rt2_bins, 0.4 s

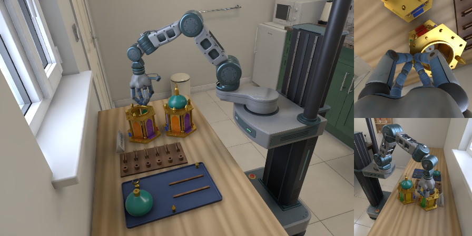R 572 -287 167, 0 0 -100, 97 25 0, 12, tips 0 -15 157, 16 0 157, 0 16 157, -15 0 157. Base. Camera 665 800 730, -20 -82 -54, -96 28 -7

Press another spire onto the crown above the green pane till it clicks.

0 128 128 128 128 128 128 213 128 122 128 135 128 129 128 134 129 123 128 129 128 128 128
